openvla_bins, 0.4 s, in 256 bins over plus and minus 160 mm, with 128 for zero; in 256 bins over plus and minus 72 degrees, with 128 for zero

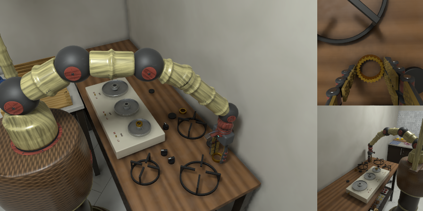R 285 239 1220, 1 76 65, -45 -58 68, 52. Base. Camera 1008, -1 -76 -66

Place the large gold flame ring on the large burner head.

128 122 123 128 128 128 77 128 128 128
